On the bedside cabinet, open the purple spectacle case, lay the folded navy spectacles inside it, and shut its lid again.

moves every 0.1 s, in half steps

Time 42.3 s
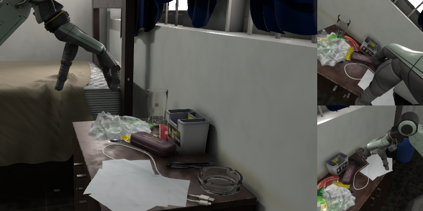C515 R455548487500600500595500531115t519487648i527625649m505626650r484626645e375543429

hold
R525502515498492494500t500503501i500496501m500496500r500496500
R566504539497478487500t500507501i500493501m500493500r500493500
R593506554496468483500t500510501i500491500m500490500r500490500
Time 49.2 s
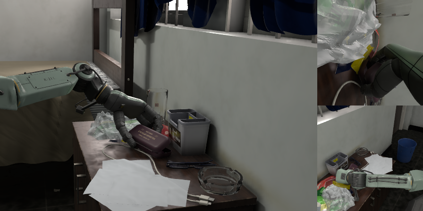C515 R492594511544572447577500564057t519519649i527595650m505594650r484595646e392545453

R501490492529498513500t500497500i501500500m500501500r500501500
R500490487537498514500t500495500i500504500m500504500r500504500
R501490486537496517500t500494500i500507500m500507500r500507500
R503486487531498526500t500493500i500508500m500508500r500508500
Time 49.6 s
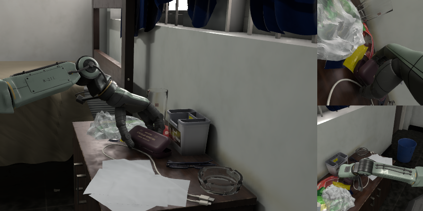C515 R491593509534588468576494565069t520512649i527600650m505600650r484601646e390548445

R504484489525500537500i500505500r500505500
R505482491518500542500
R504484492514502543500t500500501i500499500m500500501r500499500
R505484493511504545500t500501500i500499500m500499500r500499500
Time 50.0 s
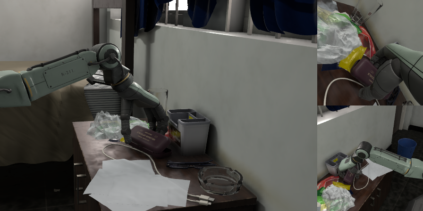C515 R491589508505598480576509564075t519509649i527603650m505604650r484604646e398546445

R506486495505504545500t500501500m500499500
R503488495501504543500
R499492493499506537500
R497494493496508527500
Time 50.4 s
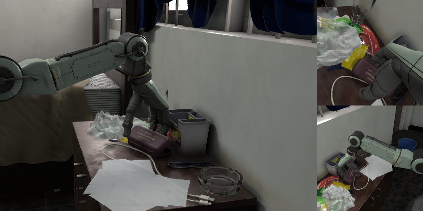C515 R490587507478596482573529562074t520510649i527603650m505603650r484603646e412538450

R493496495494506518500
R491504495
R492510494502502499500
R492516494506502488500
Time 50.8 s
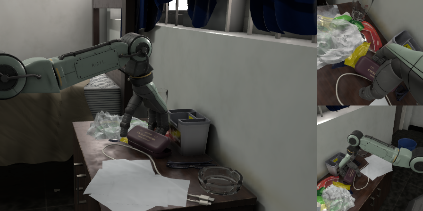C515 R488588505471594481573534559074t520510649i527603650m505603650r484603646e414537450

R493516498508502481500
R492518499509502480500
R493518498508504481500
R493514498504502489500
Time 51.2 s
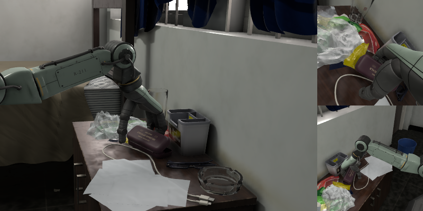C515 R487591505485598488578519559073t520510649i527603650m505600649r484603646e405543445

Rm500503501
Rm500504501
hold
R498508501500500500500t500498500i500501500m500506501r500501500
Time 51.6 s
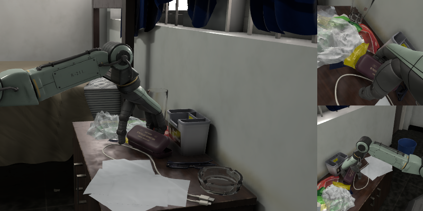C515 R487591505486598488578518560073t520510649i527603650m505601650r484603646e403544444

R494512499502502496500t500497500i500503500m500508500r500503500
R490514498502504490500t500499500i500501500r500501500
R489514496501504489500t500496500i499504500m500510500r500504500
R492514496501502492500t500498500i499502500m500507500r500501500
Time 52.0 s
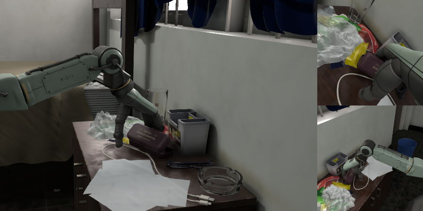C515 R486593505494599491581510558082t519507649i527606650m505609650r484607646e398547442

R493510498502500496500t500495500i500504500m500508500r500505500
R493508495502500499500t500498500m500505500r500502500
R493508495502500499500t500495500i501506500m500508500r500505500
R492508494499500498500t500497500m500505500r500502500
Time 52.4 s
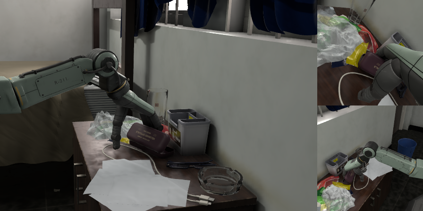C515 R485593504497600493581506558092t519502649i527613650m505614650r484611646e395548440

R492508494496498498500t500495500i500506500m500507500r500505500
R493508495493496498500t500497500r500503500
R492508496490496498500t500495500i500505500m500507500r500505500
R492506496489496496500t500497500i500502500
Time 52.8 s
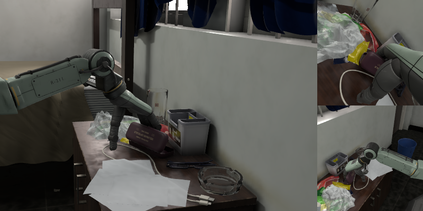C515 R484593503500599489580506559104t519497649i527619649m505620650r483616646e393549439

R493506495489494496500t500495500i500504500m500507500r500505500
R493506495488492494500
R495506494487488493500t500495500i500505500m500506500r500506500
R499506493484480490500i500502500m500501500r500503500
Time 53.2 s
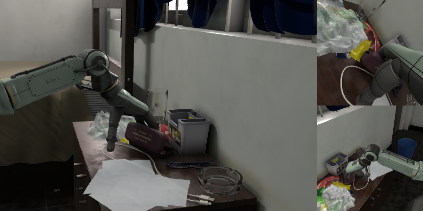C515 R483594501508598481576506565115t519491649i527625649m505627650r483622646e391549439

R502506490483472485500t500496499i501503499r500504499
R504508489483466483500i501500499m500497500
R506506488485464481500t500497499i501501499m500499500r500503500
R506506485485464481500
